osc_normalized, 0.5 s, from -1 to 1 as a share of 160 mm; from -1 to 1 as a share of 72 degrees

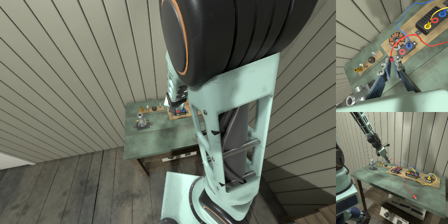R 487 184 139, 55 9 -83, -6 -99 -15, 11. Base. Camera -4 145 682, 63 9 -77, 14 -99 0

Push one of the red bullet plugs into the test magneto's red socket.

[0.174, -0.219, -0.223, -0.092, -0.149, 0.112, 1.00, 0.000, 0.000, 0.000]
